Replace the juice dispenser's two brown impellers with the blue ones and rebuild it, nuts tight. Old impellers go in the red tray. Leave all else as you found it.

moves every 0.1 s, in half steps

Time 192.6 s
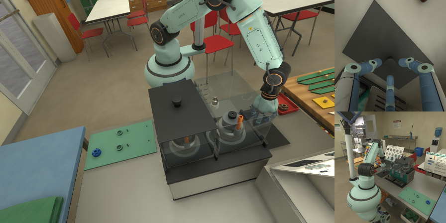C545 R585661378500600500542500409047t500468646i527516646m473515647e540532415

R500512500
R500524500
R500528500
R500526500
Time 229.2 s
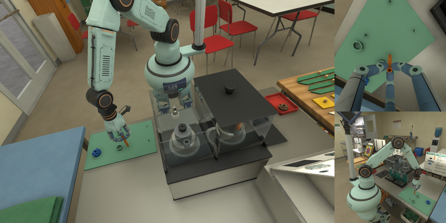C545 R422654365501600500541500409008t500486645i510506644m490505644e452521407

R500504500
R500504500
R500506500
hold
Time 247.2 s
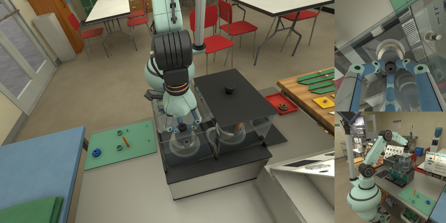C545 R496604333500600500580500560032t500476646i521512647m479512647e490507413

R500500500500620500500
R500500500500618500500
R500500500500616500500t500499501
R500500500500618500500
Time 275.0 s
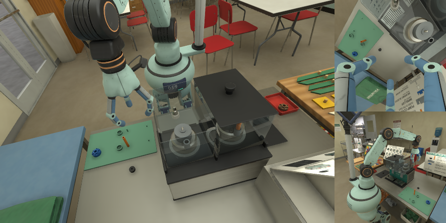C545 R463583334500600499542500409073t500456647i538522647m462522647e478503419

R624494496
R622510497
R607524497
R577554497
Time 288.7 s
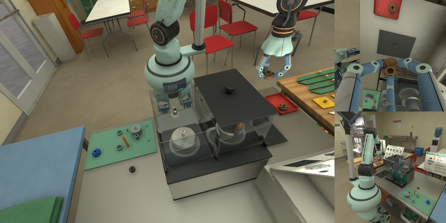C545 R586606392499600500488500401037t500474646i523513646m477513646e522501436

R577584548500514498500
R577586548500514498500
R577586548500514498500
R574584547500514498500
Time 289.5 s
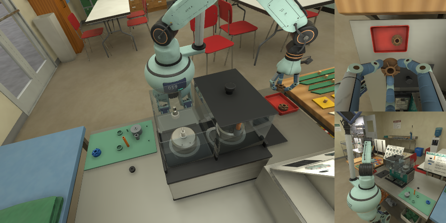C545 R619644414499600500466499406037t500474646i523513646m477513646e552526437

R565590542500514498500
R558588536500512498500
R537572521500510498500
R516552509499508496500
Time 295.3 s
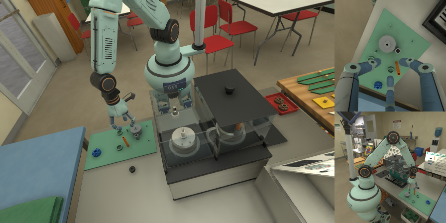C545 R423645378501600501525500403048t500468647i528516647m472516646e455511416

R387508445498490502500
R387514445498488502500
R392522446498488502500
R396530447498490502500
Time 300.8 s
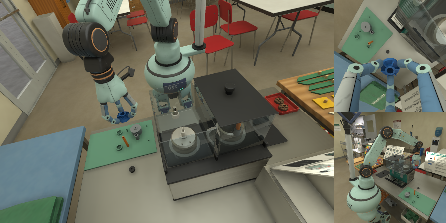C545 R447596344500600499541500409037t500474646i522513646m477514646e474501422

R599426477
R609448475
R617472473
R623494472
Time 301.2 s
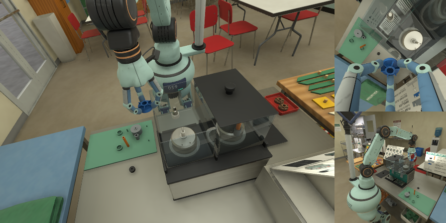C545 R469582339500600500541500409037t500474646i522513646m477514646e482499423

R613514476
R600530479i488490495m512492495
R568540485
R533546492
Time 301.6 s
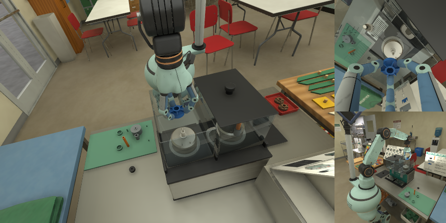C545 R494587334500600500541500409037t500474646i522513646m477514646e489503419

R509538496
R500518500
hold
R500500500
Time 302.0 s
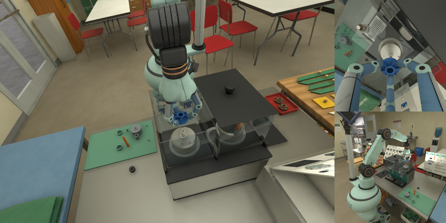C545 R495592334500600500542500409037t500474646i522513647m477514646e490504417

hold
R500510498
R500526498
R500540498
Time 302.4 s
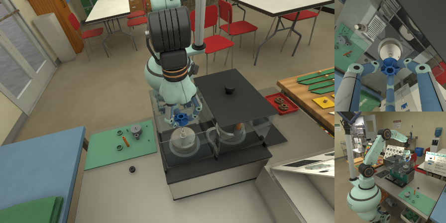C545 R495595333500600500542500409037t500474646i522513647m477514646e490505416

R502546498
R502546500
R500538500
R500526500
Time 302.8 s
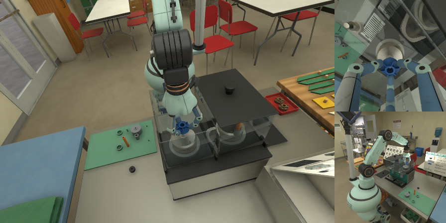C545 R496605333500600500542500409037t500474646i522513647m477514646e490507413

hold
hold
Rm511491494
hold
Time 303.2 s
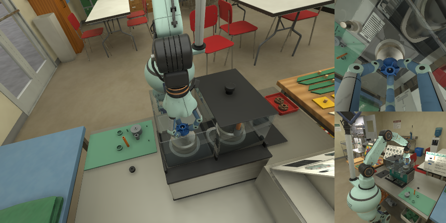C545 R496606333500600500541500409037t500474646i522513647m477513646e490508413

R500500500
R498502500
R498504500
R500508500
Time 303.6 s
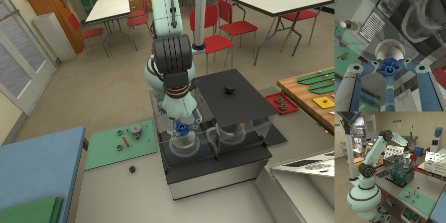C545 R495607333500600500542500409037t500474647i522513646m477513646e490508413

R500510500
R500510500
R500510500
R500510500
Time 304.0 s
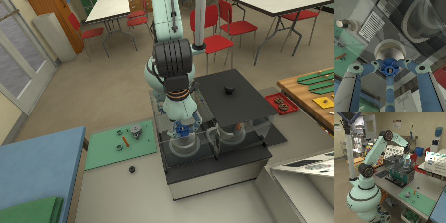C545 R495609333500600500541500409037t500474647i522513646m477513646e490509412

R500508500
R500508500
R500510500
R500510500
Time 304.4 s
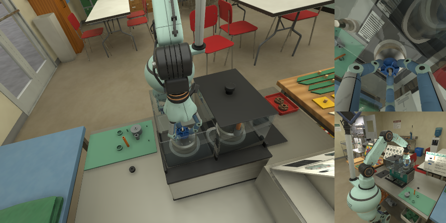C545 R495611333500600500541500409037t500474647i522513646m477513646e490509411

R500510502
R500510502
R500510500
R500510498i489490494m511492495
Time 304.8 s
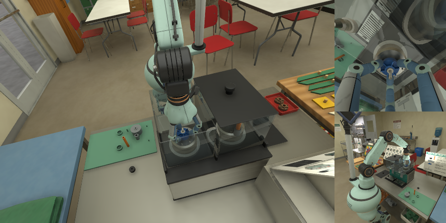C545 R495613333500600500541500409037t500474647i522513646m477513646e490510411

R500500500
hold
hold
hold
hold
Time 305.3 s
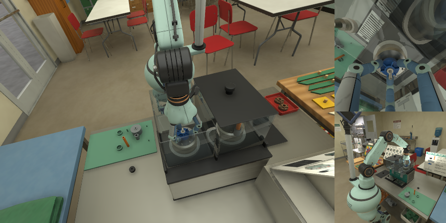C545 R495613333500600500541500409037t500473647i522512646m477513646e490510411

hold
Ri490491495m510493496
Rt500506498i495495498m505496498
R500502498t500499500i500500501m499500500
Rt500498500i502501500m498501500
R500496500t500496500i503502500m496502500
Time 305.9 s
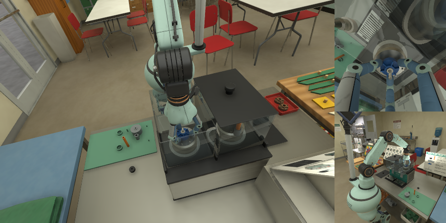C545 R495613333500600500541500409041t500471647i524513647m475514646e490510411

R500478500t500489500i511506499m490506500
R500454500t500484500i515509500m487508501
R498428502t500488500i512507500
R497408505i506504500
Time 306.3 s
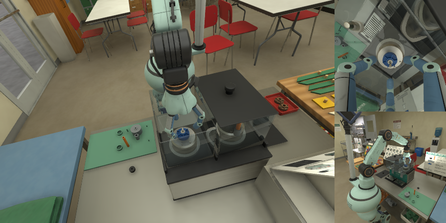C545 R495601333500600500542499409071t500456647i538521647m463521647e490507414

R490396510t500499500
R481398516
R467422529
R455454539
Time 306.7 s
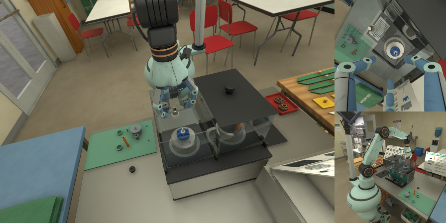C545 R490582338500600499542499409073t500456647i538522647m462522647e488500422

R435478555
R418492569
R409498577
R409500577
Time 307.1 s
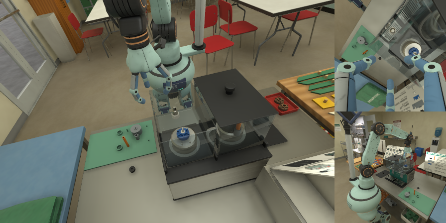C545 R474580351501600499542499409073t500456647i538522647m462522647e483493435

R409502577
R411502574
R417504567
R428514561
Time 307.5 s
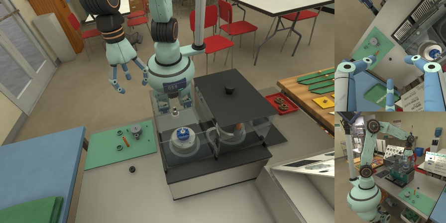C545 R453581369501600499541499409073t500456647i538522647m462522647e481488446

R442546550
R451578540
R457598533
R463606528
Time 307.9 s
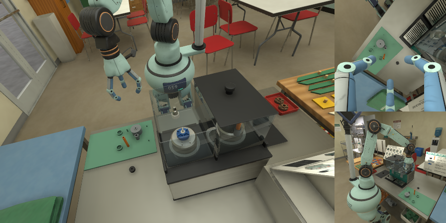C545 R443598378501600500541499409073t500456647i538522647m462522647e478489445

R468612525
R472616524500500502500
R474618521
R476616521
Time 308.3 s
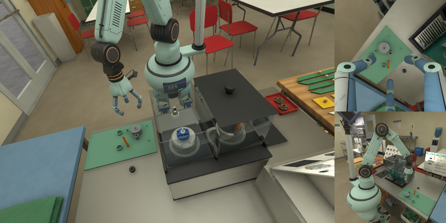C545 R436624383501600500542500409073t500456647i538522647m462522647e470495433

R475616519
R477614519
R481610516
R484602513
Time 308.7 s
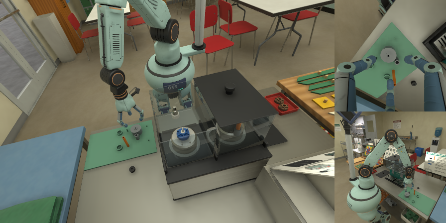C545 R432649387500600501541500409073t500456647i538522647m462522647e459507419

R489582508
R494556503
R500528500
R500508500
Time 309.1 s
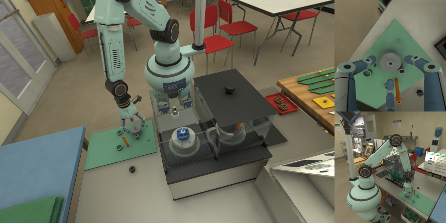C545 R431659388500600500541500409073t500456647i538522647m462522647e454515412

R500500500
hold
R500502500
R502516500
R502530498
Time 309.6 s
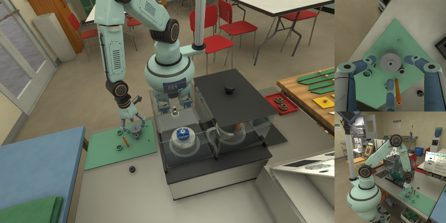C545 R431661388500600500541500409073t500456647i538522647m462522647e453516411

R500534498
R500528498
R500516500
R500506500
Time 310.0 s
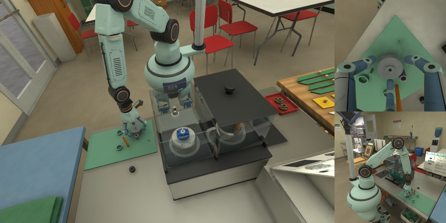C545 R431666388500600500541500409073t500456647i538522647m462522647e452521408

hold
hold
Rt500505500i496498500m505497500
hold
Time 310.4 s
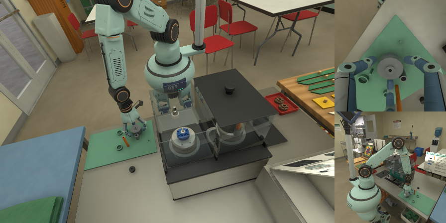C545 R431667388500600500541500409068t500458647i537521647m464521647e452521407

Rt500505500i496498500
Rt500506500i496497500m505497500
Rt500506500i496497500m505497500
Rt500506500i496497500m505497500
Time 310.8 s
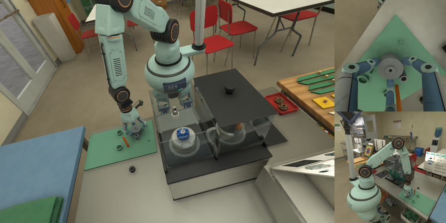C545 R431667388500600500541500409056t500465647i532518647m469518647e452521407

Rt500506500i495498500m505497500
Rt500503499i497498499m504498499
Rt500509497i489494497m511494496
Rt500515494i482490493m518489492
R500496500t500517494i480488492m520488491
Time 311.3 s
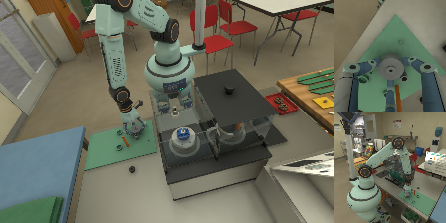C545 R431667388500600500541500409052t500467646i531518646m471517646e452521407

R502474500t500516495
R504448499t500515495
R509418494
R516396487
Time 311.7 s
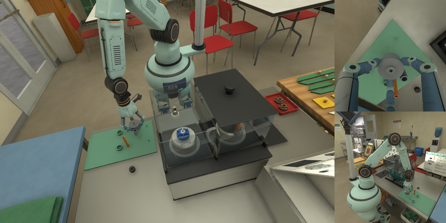C545 R432653387500600500541500409051t500467646i531517646m472517646e456513413

R521382484
R523378483
R523378481
R523378481
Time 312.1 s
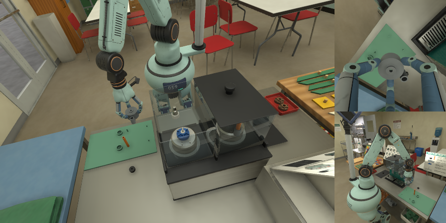C545 R437626383500600500541500409051t500467646i531517646m472517646e467498428

R524378479
R528378476i479490492m519488492
R530378474
R533380473
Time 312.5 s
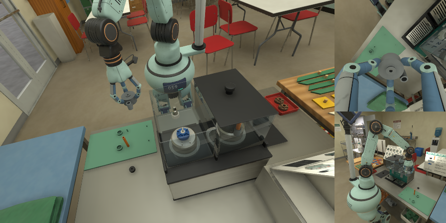C545 R443599378499600500541500409051t500467646i530518646m471516646e477490442

R537386468
R543396461
R556424452
R567454444
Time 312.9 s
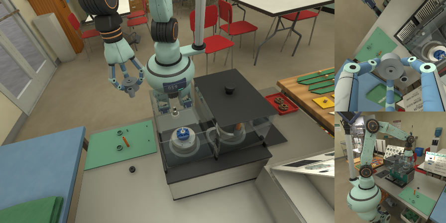C545 R454580369499600500541500409051t500467646i530518646m471516646e481488447

R580476429
R591490421
R596496418
R600500415
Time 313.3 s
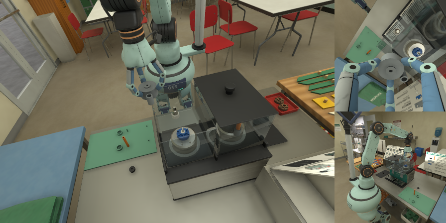C545 R474577352499600501541501409051t500467646i530518646m471516646e483492438

R598506416
R593516421i480488492m520489492
R579544434
R559572450
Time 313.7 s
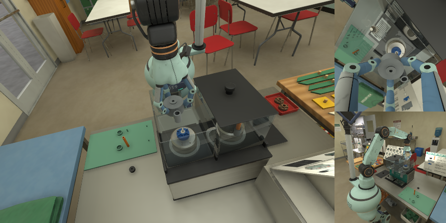C545 R492584336499600501541501409051t500467646i531517646m471517646e488500422

R535586469
R513586485
R503572495
R500550500
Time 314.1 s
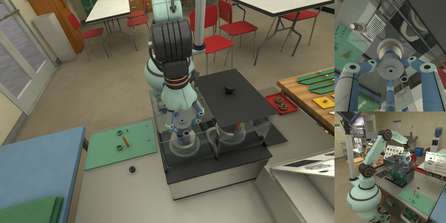C545 R496601333500600501542501409051t500467646i531517646m471517646e490506415

R500526502
hold
R500500500
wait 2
R498500500498502500500
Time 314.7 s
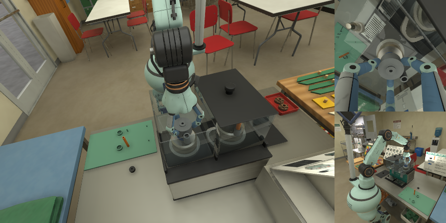C545 R496603333500600500542500409051t500467646i531517646m471517646e490507414

R496502499
R496506499
R498508500
R500510500
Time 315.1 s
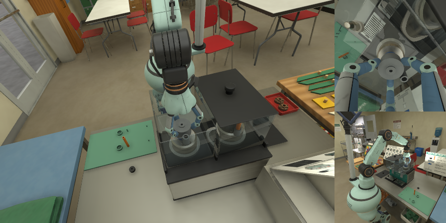C545 R495604333500600499541499409051t500467646i531517646m471517646e490507414

R500510500
R500510500
R500510500
R500510500
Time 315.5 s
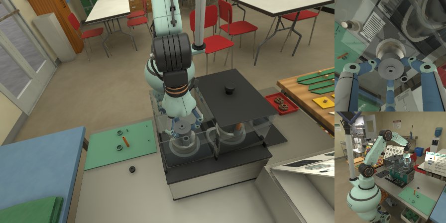C545 R495606333500600499541499409051t500467646i531517646m471517646e490507413

R500510500
R500510500
R500510500
R500510500i479490492
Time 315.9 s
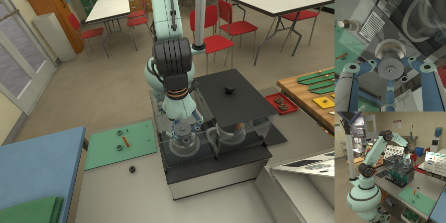C545 R495608333500600499541499409051t500467646i531517646m471517646e490508413

R500510500
R500510500
R500500500
hold
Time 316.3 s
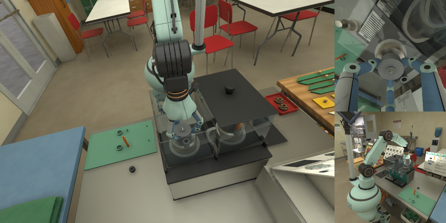C545 R495609333500600499541499409051t500468646i530518646m471517646e490508412

hold
hold
R500500500
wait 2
R500498502i481489493m520490492
R502498502500498500500
R502502500
